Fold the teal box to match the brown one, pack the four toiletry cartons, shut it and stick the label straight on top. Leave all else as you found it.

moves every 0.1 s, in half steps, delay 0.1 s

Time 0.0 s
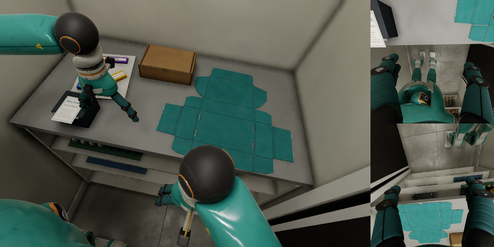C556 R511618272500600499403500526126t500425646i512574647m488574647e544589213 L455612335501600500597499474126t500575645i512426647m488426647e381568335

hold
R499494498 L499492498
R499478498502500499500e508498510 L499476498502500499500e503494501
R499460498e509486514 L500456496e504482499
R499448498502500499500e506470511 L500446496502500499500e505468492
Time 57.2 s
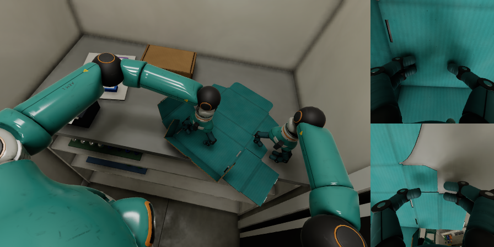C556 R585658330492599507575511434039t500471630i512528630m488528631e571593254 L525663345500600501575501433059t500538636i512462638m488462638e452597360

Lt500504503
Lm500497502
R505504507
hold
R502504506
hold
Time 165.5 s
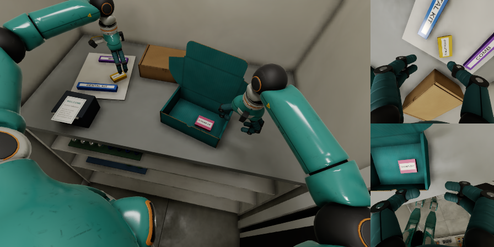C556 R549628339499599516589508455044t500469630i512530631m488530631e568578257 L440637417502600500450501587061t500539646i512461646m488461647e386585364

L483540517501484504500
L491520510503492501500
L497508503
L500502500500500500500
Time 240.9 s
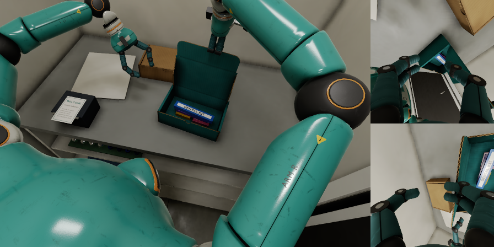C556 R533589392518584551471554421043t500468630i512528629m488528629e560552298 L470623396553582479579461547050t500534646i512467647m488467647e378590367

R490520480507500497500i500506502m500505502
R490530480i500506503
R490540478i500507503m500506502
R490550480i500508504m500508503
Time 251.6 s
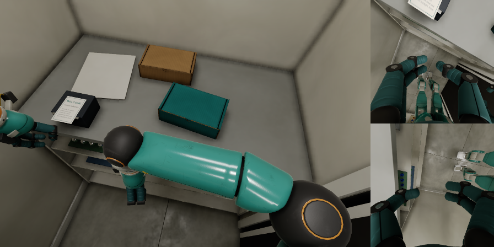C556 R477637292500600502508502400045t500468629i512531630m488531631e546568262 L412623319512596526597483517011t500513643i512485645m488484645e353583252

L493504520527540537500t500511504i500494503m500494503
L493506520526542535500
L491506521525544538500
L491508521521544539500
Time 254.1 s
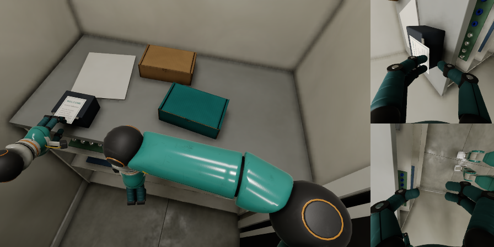C556 R477637292500600502508502400045t500468629i512531630m488531631e546568262 L403644342499557582488582444020t500519645i512482647m488483647e348590248

L498496535500498500500
L499496532
L499496520
hold
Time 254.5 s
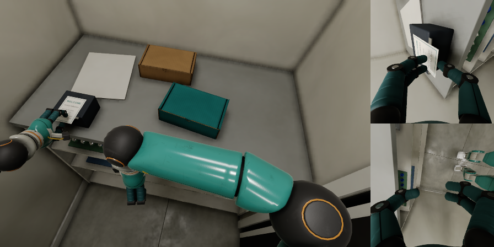C556 R477637292500600502508502400045t500468629i512531630m488531631e546568262 L403644348498557582489582444020t500519645i512482647m488483647e351590251

hold
L500500500
Lt500497500i500504500m500505500
L499498498t500496500i500505500
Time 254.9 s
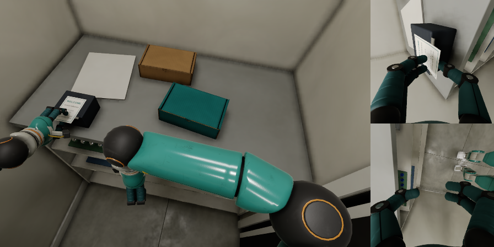C556 R477637292500600502508502400045t500468629i512531630m488531631e546568261 L403643349498557582489582444020t500519645i512482647m488483647e352590251

L499496496i500505500m500506500
L499494496t500496501i500505500m500506500
L501494497t500496501i500505500m500506500
L501494497t500495500i500505500m500506500
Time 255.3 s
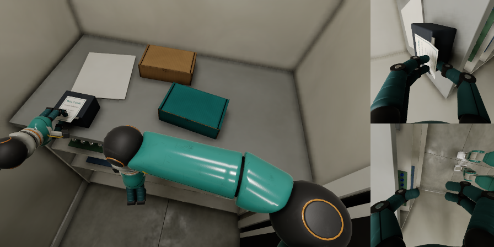C556 R477637292500600502508502400045t500468629i512531630m488531631e546568261 L402643349498557582489582444010t500515645i512487647m488488647e351590251

L499494496t500494500i500505500m500506500
L499494496t500494500i500505500
L499494496t500495500i500505500
Lt500497498i500502499m500504498
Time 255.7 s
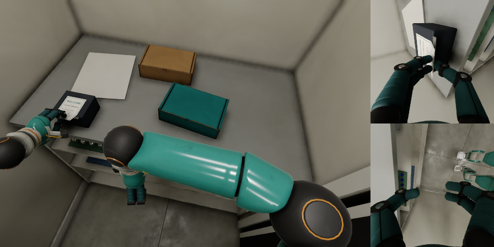C556 R477637292500600502508502400045t500468629i512531630m488531631e546568262 L402641348498557582489582444000t500510647i512493647m488494648e350589250

Lt500492495i500506496m500508496
Lt500488493i500509495m500511494
L499498498t500487493
L500488496t500487494i500509496m500511495
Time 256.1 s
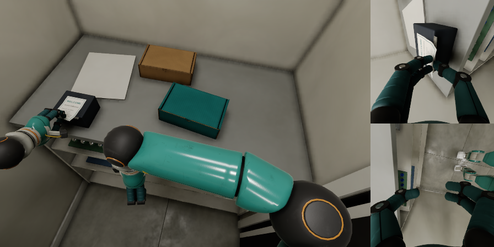C556 R477637292500600502508502400045t500468629i512531630m488531631e546568261 L402641348498556583489582444000t500509645i512494646m488495647e350589250

L500476494
L500472496t500490496i500510496
L501470497
L499458498498500501500
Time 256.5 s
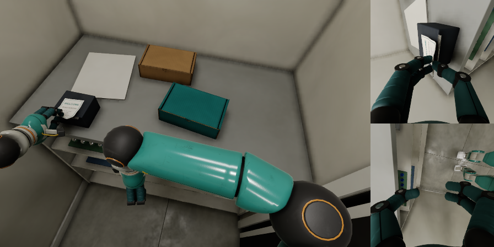C556 R477637292500600503508503400045t500468629i512531630m488531631e546568261 L402637347498556583489582444000t500507644i512494646m488495647e350586249

L499442496496500500500t500490495
L499434496494500500500
L501436497493500503500e505456496
L499444498494498502500
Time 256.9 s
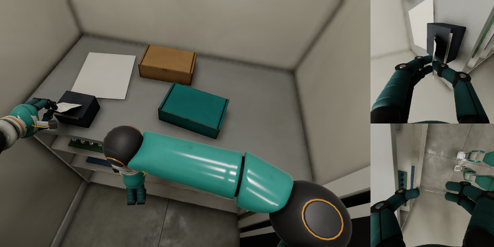C556 R477637292500600502508502400045t500468629i512531630m488531631e546568261 L402625346498559581489580441000t500507645i512494646m488495647e349580248

L499450498496498500500
L499466498496500500500
L500478500
hold
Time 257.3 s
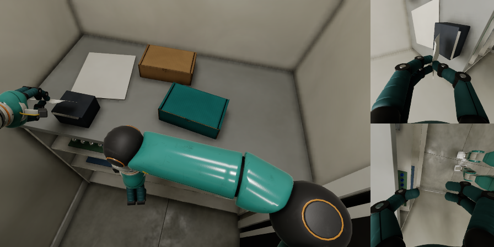C556 R477637292500600502508502400045t500468629i512531630m488531631e546568261 L402614345497562579489578438000t500507645i512494646m488495647e350573247

L500498500
hold
hold
B504500499
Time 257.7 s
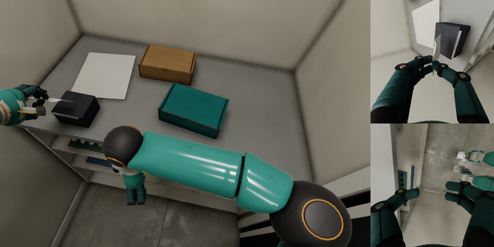C556 R477637292500600502508502400045t500468629i512531630m488531631e546568261 L402613345497562578489578438000t500507645i512494646m488495647e350573247

B514501495
B527503491
B540504486
B551505483
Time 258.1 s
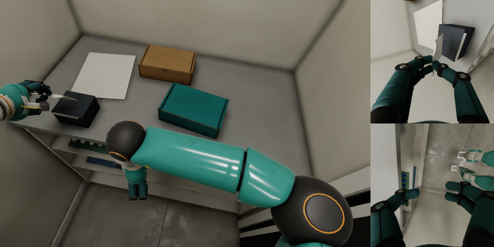C556 R478636296500600503507503400045t500468629i512531630m488531631e547568266 L404612351498561579488578439000t500507645i512494646m488495647e351573255

B557505481
B560505480
B558505480
B552504482
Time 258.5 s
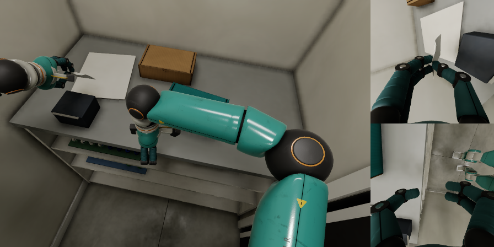C556 R484637321500600503501503400045t500468629i512531630m488531631e551568286 L413613380503562579484578439000t500507645i512494646m488495647e354573285

B543504485
B532503489
Lt500491496i500511495 B518502493
hold
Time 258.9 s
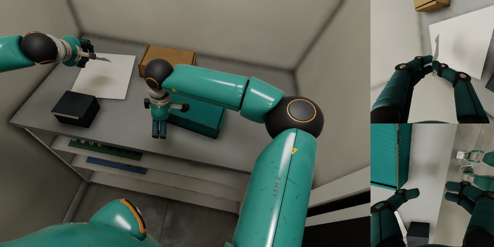C556 R490637340500600502496502400045t500468629i512531630m488531631e554568301 L421614403506562578481578440000t500507645i512494646m488495647e358573311

hold
hold
hold
hold
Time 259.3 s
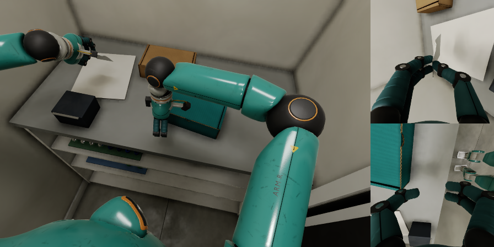C556 R490637340500600503496503400045t500468629i512531630m488531631e555568302 L422613403507562578481578440000t500507645i512494646m488495647e359573312

hold
hold
hold
hold
